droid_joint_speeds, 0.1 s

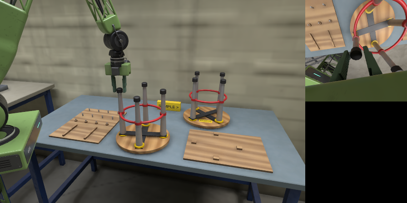R joints -16 23 136 0 22 134, 563 142 250, -1 0 -100, 88 -47 0, 39. Torso joints 655. Base. Camera 422 -827 584, 28 89 -37, 95 -31 -2

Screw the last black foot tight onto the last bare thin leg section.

[0.00, 0.00, 0.00, -0.03, -0.01, -1.57, 0.63, 0.000, 0.000, 0.000, 0.00]
